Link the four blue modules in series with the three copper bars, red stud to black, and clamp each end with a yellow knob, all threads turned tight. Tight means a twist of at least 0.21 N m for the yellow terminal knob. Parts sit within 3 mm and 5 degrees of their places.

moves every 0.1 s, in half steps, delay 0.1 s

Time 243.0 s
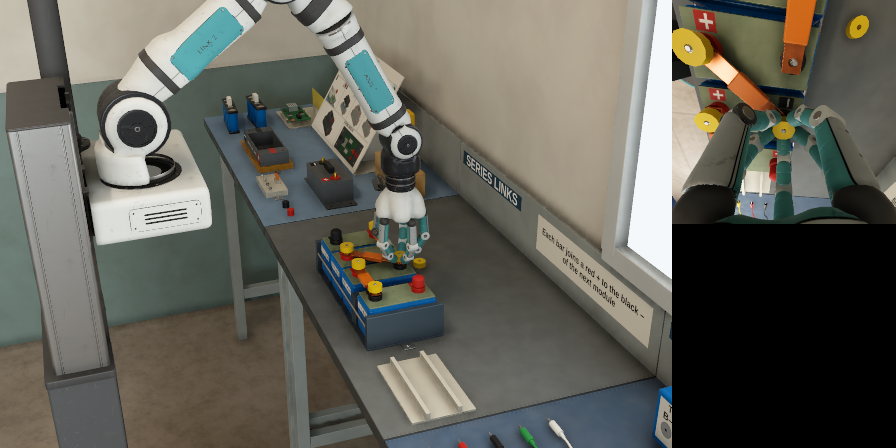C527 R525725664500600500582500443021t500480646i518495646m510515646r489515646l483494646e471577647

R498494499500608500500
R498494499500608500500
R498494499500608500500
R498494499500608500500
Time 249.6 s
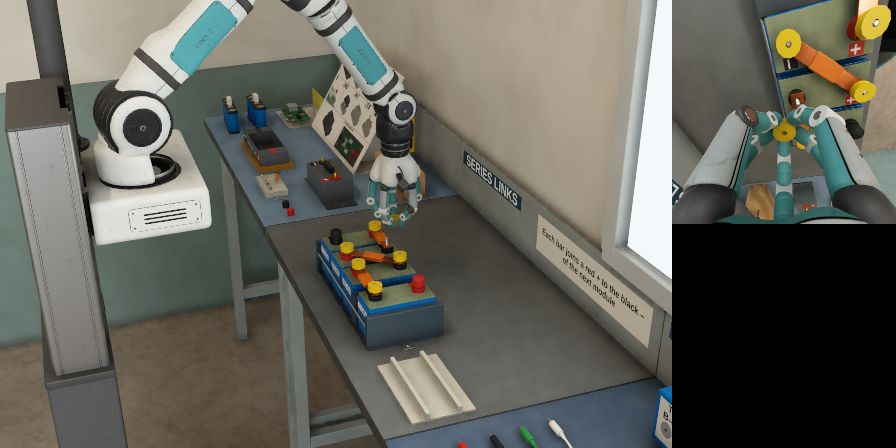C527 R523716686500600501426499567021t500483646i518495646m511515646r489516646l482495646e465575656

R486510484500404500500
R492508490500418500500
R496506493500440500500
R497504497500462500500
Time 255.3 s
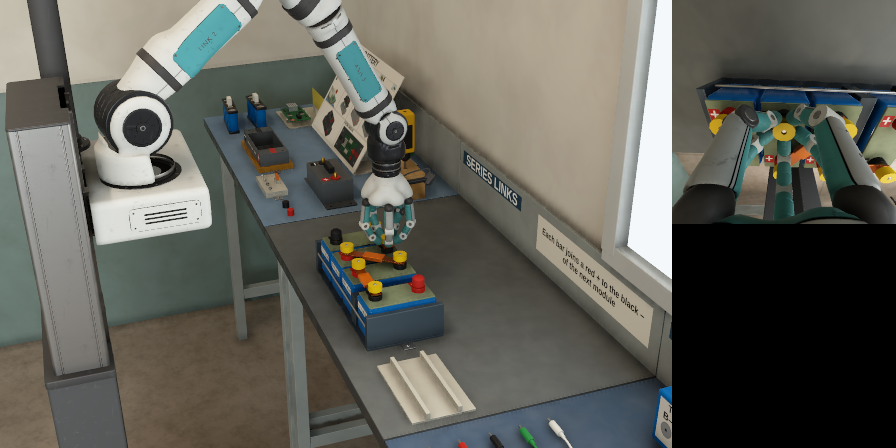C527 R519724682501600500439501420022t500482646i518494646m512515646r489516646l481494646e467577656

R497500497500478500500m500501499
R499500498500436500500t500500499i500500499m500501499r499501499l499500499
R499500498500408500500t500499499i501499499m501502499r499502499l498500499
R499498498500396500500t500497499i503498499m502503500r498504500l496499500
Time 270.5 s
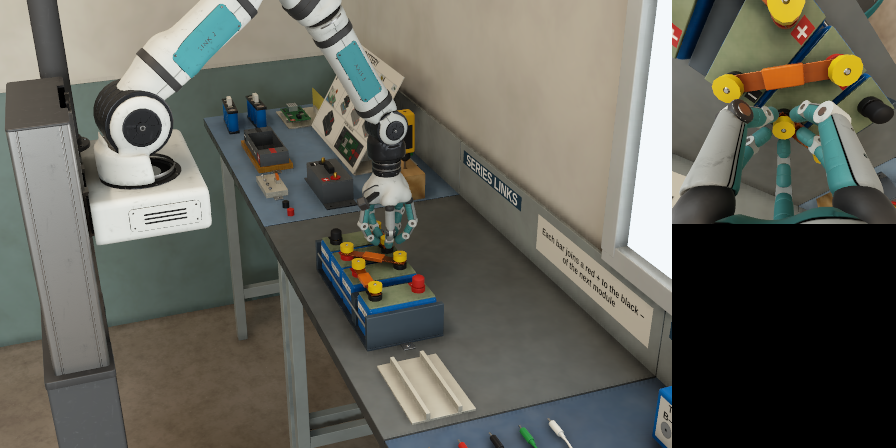C527 R519724683500600500482500598033t500476646i523493646m514520646r485520647l477492646e467578656

R499498498500392500500
R499498498501392498500
R499498498501394498500
R499498498500394500500t500502500i498500500m499498500r502497499l502500500
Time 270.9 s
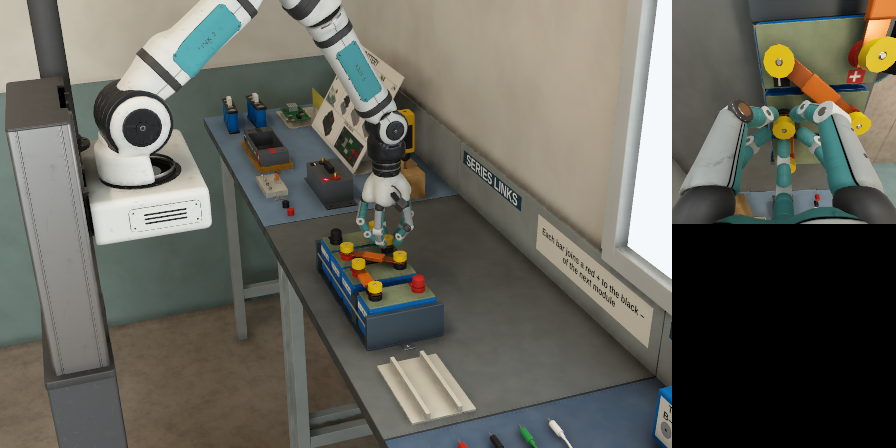C527 R519724683500600500417500555033t500476646i523493646m514520646r485520647l477492646e467578656

R499498498500394500500t500504500i496501500m498496500r504495499l504501500
R499498498500406500500t500504500
R499498498500446500500t500504500i496501500m497496500r503496500l504501500
R499498498500482500500t500504500i496501500m497496500r503497500l504501500
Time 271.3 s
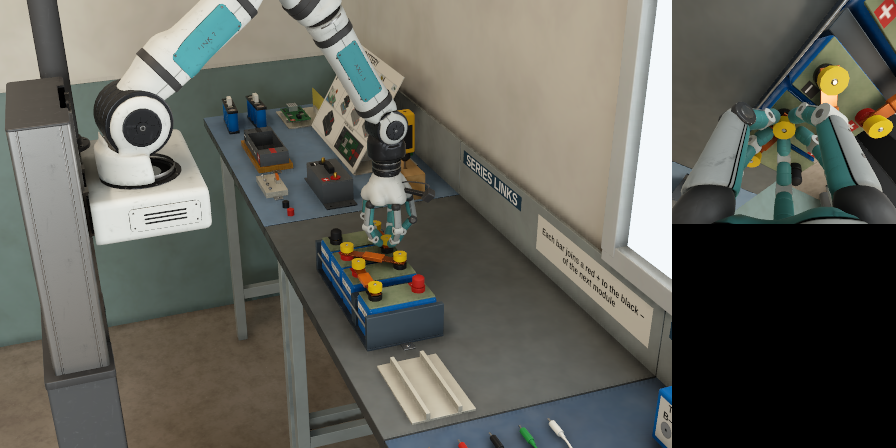C527 R519724683500600500401500488025t500479646i520494646m513517647r488516646l480493646e467578656

Rt500501500i498501500m499500500r500501500l504502500
Rt500503499i495501498m497496498r503496498l504502498
R499498498501514498500t500508496i489503494m493490494r508490494l510504494
R499498498501554498500t500512493i483505490m489485489r512485489l516506490
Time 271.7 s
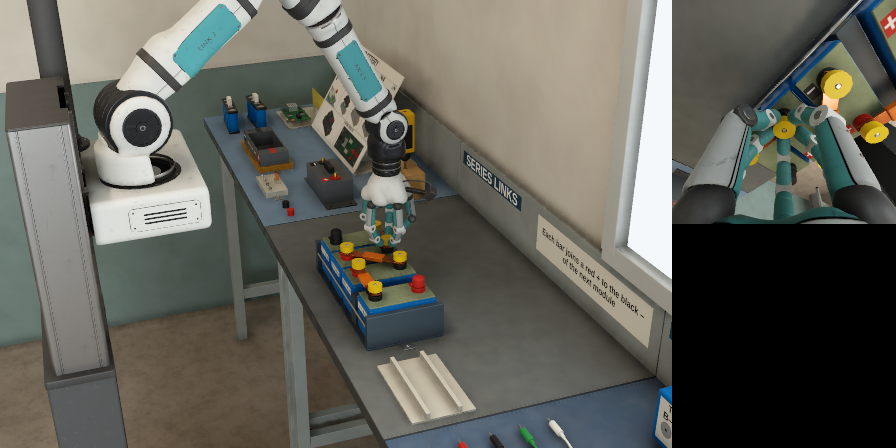C527 R519724683500600500401500486023t500480647i519494647m512517647r488515647l481494647e467578657

R499498498502590501500t500512493i483506490m489485489r511485489l517505490
R499498496502604501500
R499496496500606500500r510486490
R499496498500606500500
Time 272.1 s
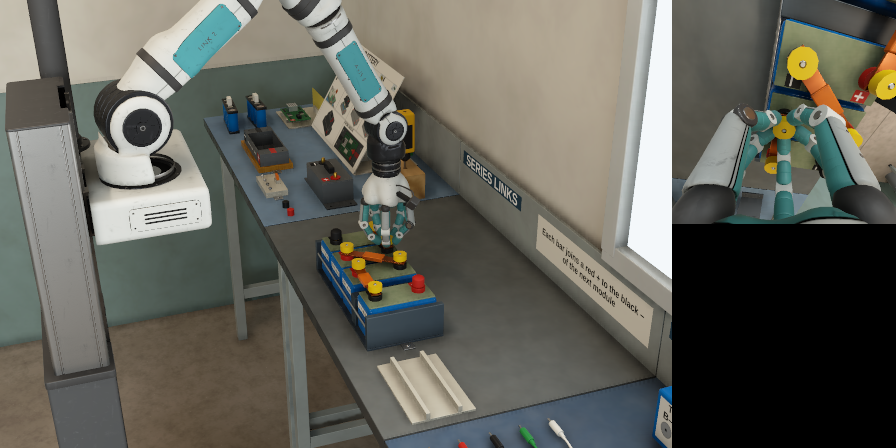C527 R519725683500600501412500548021t500481646i518494646m512515646r489514646l482494646e467577656

R499496498500608500500
R499496498500608500500
R497496497502608501500
R497496497502606501500
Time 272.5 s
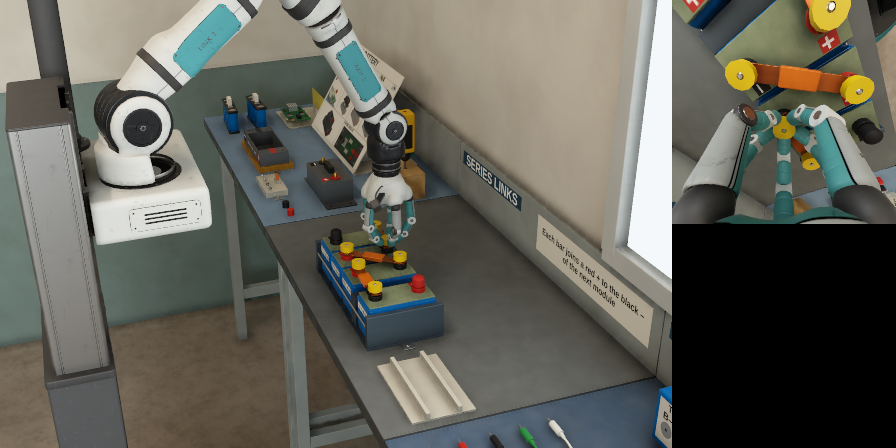C527 R519725683501600500473500596021t500481646i518494646m512515646r489514646l482493646e467578657

R497496497499606502500i484505491m489487491l516506491
R497496497499608502500
R497496497500608500500
R497496497500608500500
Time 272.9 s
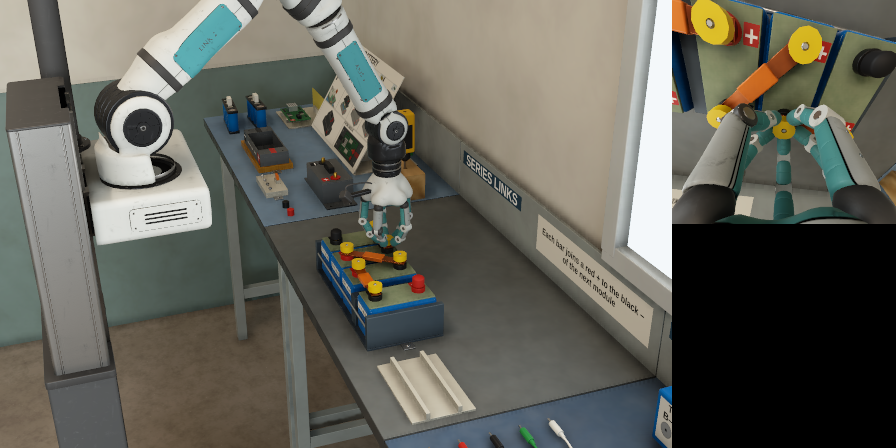C527 R519725682500600500551500586021t500481646i518494646m512515646r489514646l482494646e467578656

R497496497502606501500
R497496497502606501500
R497496497500608500500
R499496498500608500500
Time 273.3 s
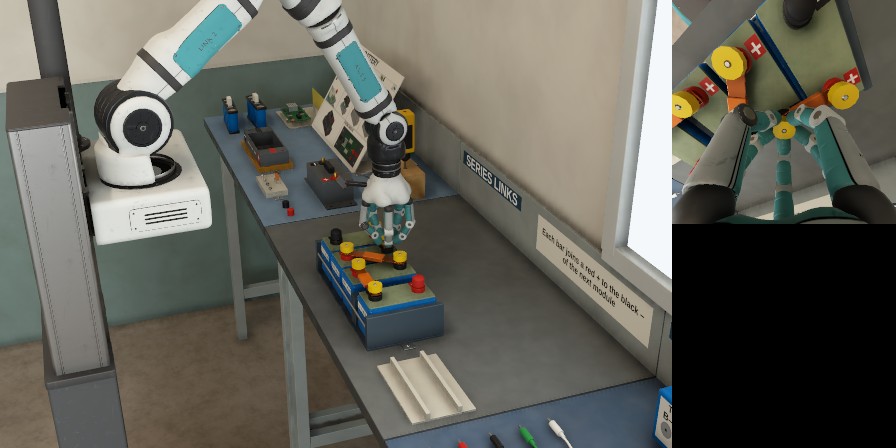C527 R519725682500600500597500525021t500481646i518494646m512515646r489514646l482494646e467577656

R498496499500606500500m488487490
R499496498502606501500
R499496498502608501500
R498496499500608500500
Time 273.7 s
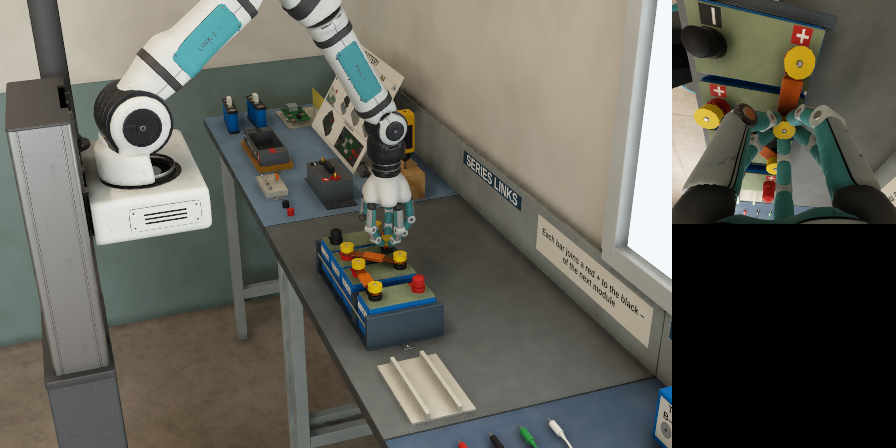C527 R519725682500600500585500448021t500481646i518494646m512515646r489514646l482494646e467578656

R498496499500606500500
R499496498502606501500
R499496498502608501500
R499496498500608500500
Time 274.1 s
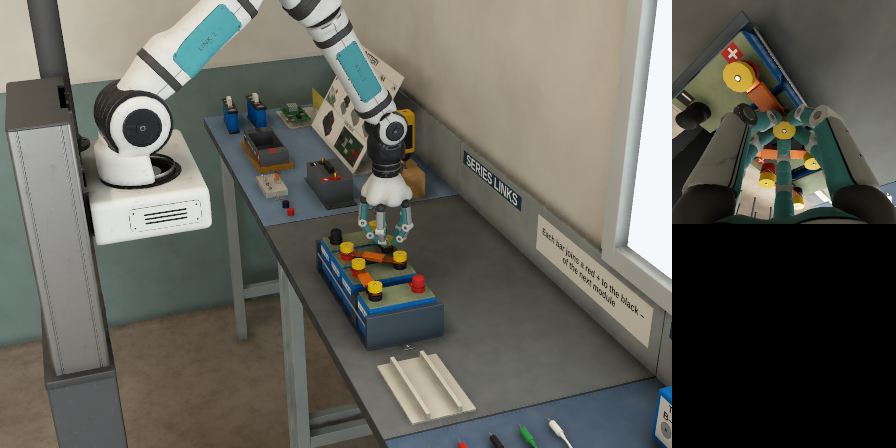C527 R519725682500600501523500403021t500481646i518494646m512515646r489514646l482494646e467578656

R499496498500608500500
R499496498500604500500t500509496i487504493m490489493r508488493l513505493
R499494498500588500500t500503498i495502497m496496497r503495497l505502497
R499496498500564500500t500499500i501500500m500501500r500501500l499500500
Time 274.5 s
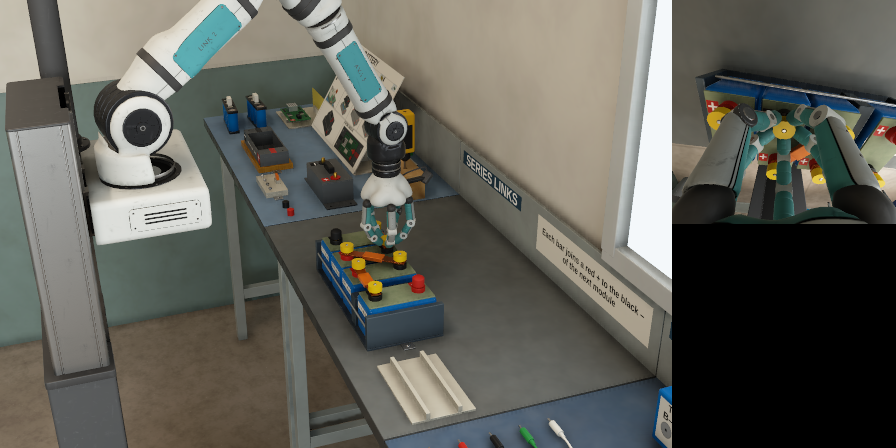C527 R519725682500600500448500415021t500481646i518494646m512515646r489514646l482494646e467578656

R499496498500516500500
R499496498500468500500m500501500r500501500
R499496498500430500500t500499500i500500499m500500499l500500499
R499498498501406498500t500498499i502499499m502502499r499502499l498499499
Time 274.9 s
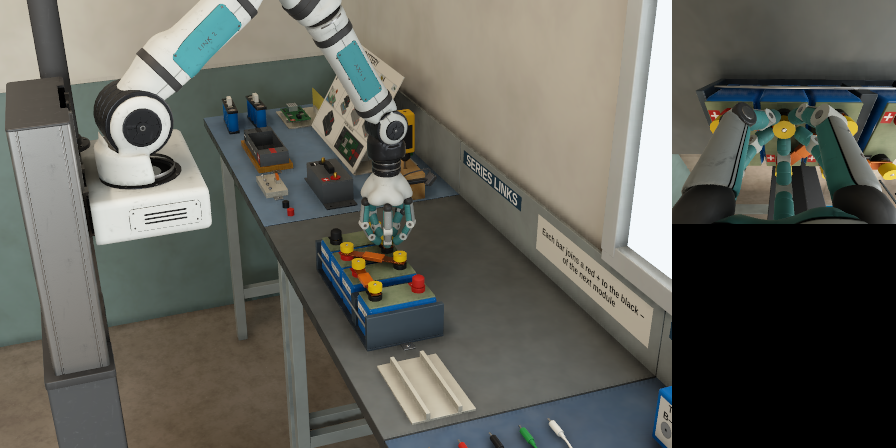C527 R519724682500600500448500415025t500479646i520495647m512517647r488516647l480493646e467578656

R499498498501394498500t500496499i503498499r498503499l497499499
R499498498500392500500t500498500m502502500l497499500
R499498498500394500500
R499498498500394500500t500499501i501499501m501501501r499502501l499500501
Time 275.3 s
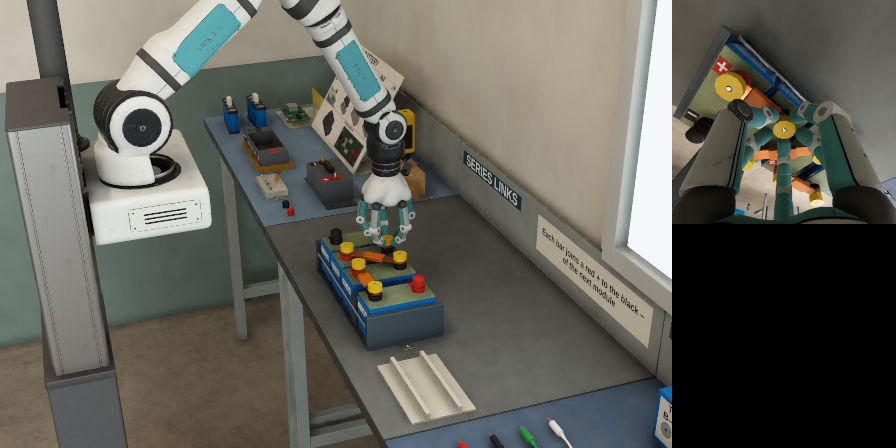C527 R519724682501600500522500402030t500476646i523493645m514519646r486518646l478492645e467577656

R499498498500394500500l499500501
R499498498500392500500l499500501
R499498498500392500500
R499498498500394500500
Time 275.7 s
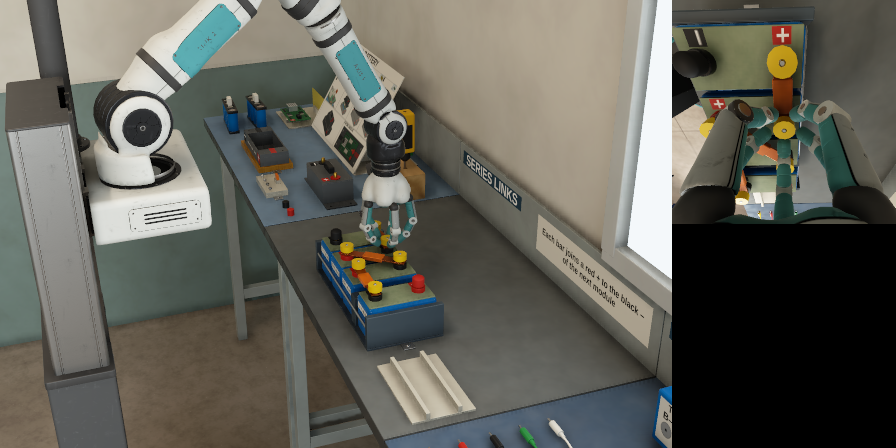C527 R519724683501600500585500448033t500476646i524492646m515520647r486520647l477492646e467577656

R499498498500394500500
R499498498500392500500
R499498498500392500500
R499498498500394500500
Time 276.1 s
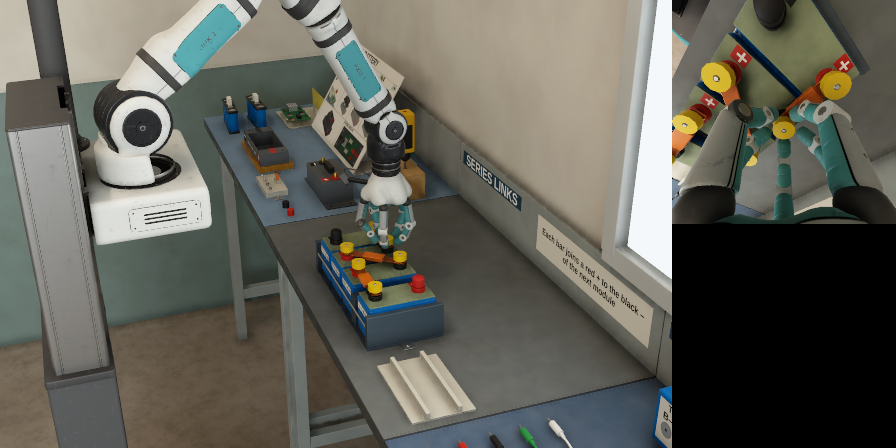C527 R519724683500600500597500524033t500476646i524492646m515520647r486520647l477492647e467577656

R499498496500394500500
R499498496500394500500
R499498498500392500500
R499498498501392498500
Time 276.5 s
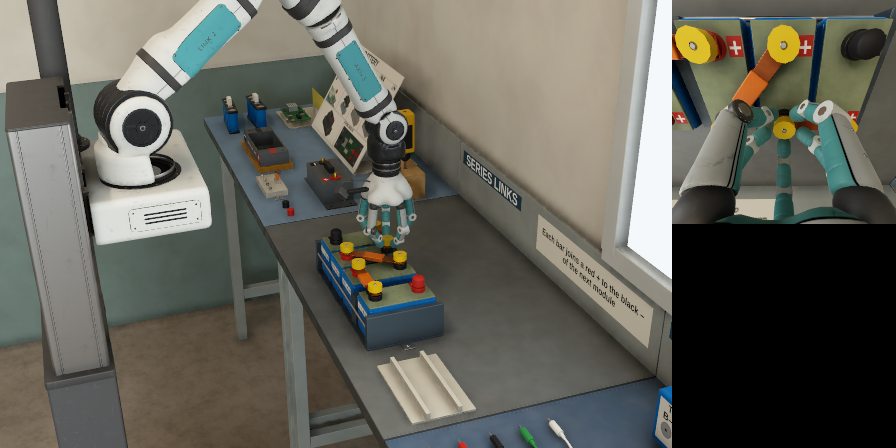C527 R519724682500600500551500586033t500476646i524492646m515520647r486520647l477492647e467577656

R499498498501394498500
R499498498500394500500
R499498498500392500500
R499498498500392500500
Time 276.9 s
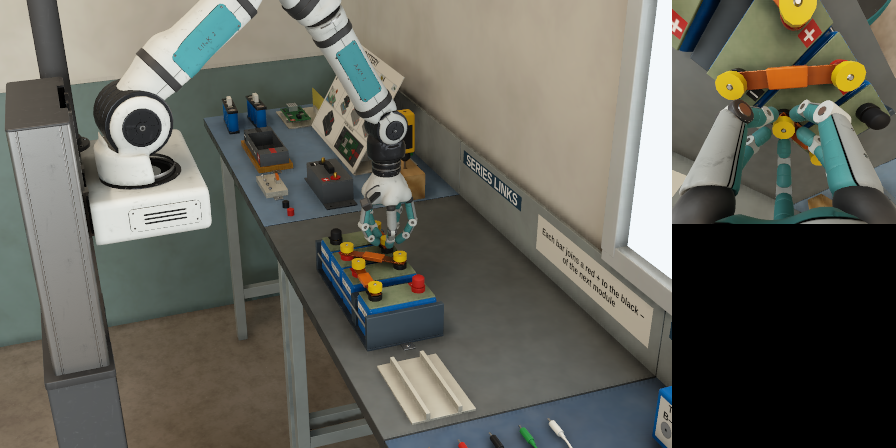C527 R519724682500600500474500597033t500476646i524492646m515520647r486520647l477492647e467577656

R499498498501394498500
R499498498501394498500
R499498498500394500500m499499500r500499500
R499498498500392500500t500504500i496501500m497497500r502497500l504502500
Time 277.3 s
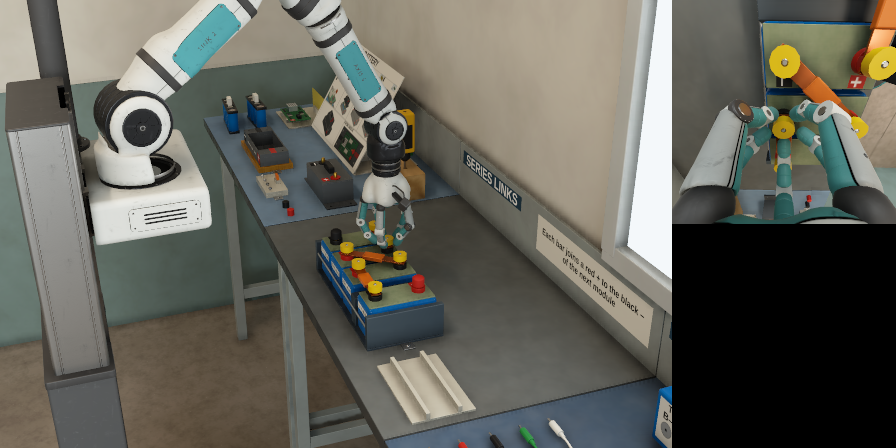C527 R519724682500600500413500549033t500476646i524492646m515520647r486520647l477492647e467577656

R499498498500392500500m497496500r503496500l505502500
R499498498501420498500t500505500i496502500m497496500r503496500l505502500
R499498498501464498500t500505500i495502500m497495500r503496500l505502500
R499498498t500505500m500499500r503496500l501500500
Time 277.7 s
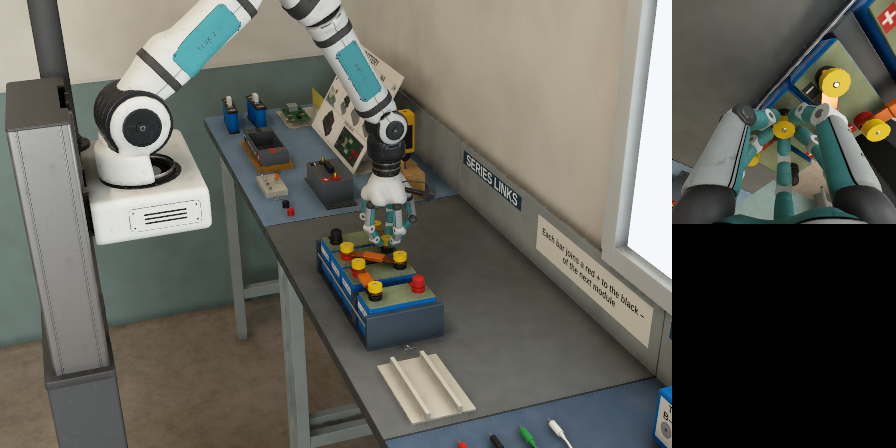C527 R519724682500600500401500486025t500480647i520493647m512517647r488516647l480493647e467577656

Rt500499500i497501500r501499500
Rt500505497i493502496m495492495r505493496l509503495
R499500498500528500500t500510494i487504492m490486491r509488491l516506491
R499500498500572500500t500514492i482505489m487483488r512484488l520507488
R499498498500598500500t500511494i486505492m489487491r509487491l516506491
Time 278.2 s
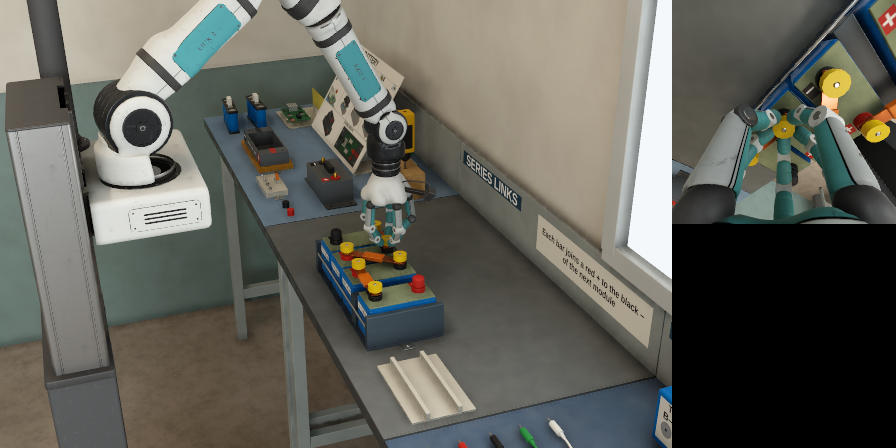C527 R519724682500600500400500493022t500481647i518494646m512515647r489515647l482493647e467577656

R499498498502606501500t500510495i488504493m490489492r507489492l514505492
R499496498502608501500t500511495i486505492m489488492r509487492l515506492
R499496498500608500500t500512494i484505491m488486490r510486490l517507490
R499498498500608500500i484505490m487485489r510485489
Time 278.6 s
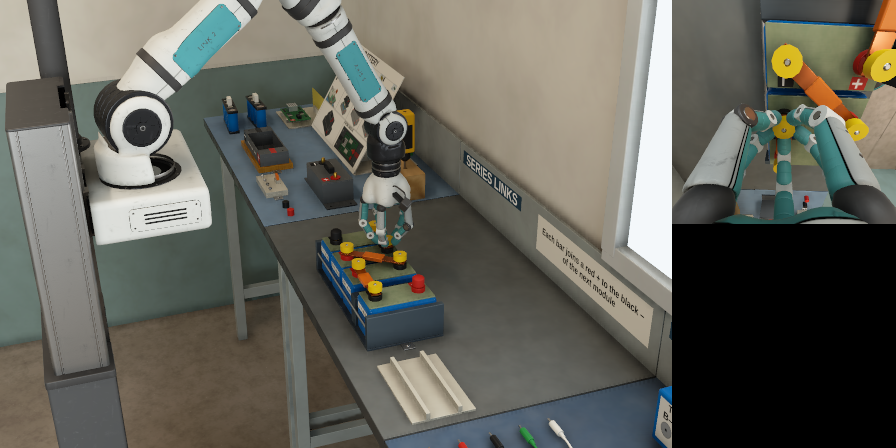C527 R519724682500600501423500564021t500481646i518494646m512515647r489515646l482493646e467577656

R499496498500608500500t500512493
R499496498502608501500
R499496498502608501500
R499496498500608500500
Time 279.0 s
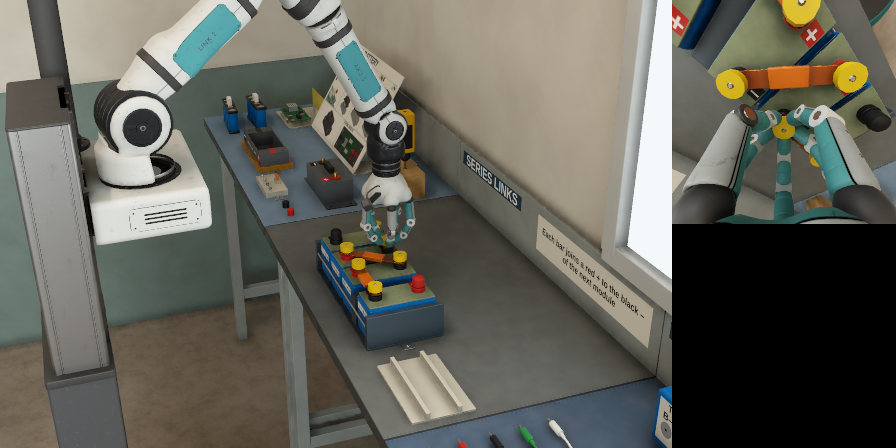C527 R519725682501600500492500600021t500482646i518495646m511515647r489515646l482493646e467577656

R499496498499608502500
R499496498502608501500
R499496498502608501500
R499496498500608500500
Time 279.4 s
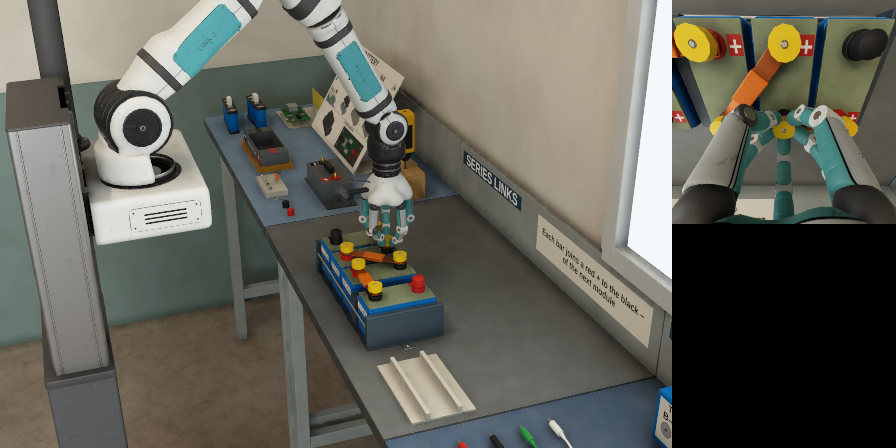C527 R519725682500600500566500575021t500482646i518495646m511515647r489515646l482494646e467577656

R499496498500608500500
R499496498500608500500
R499496498502608501500
R499496498502608501500t500512494i484504491m486486490
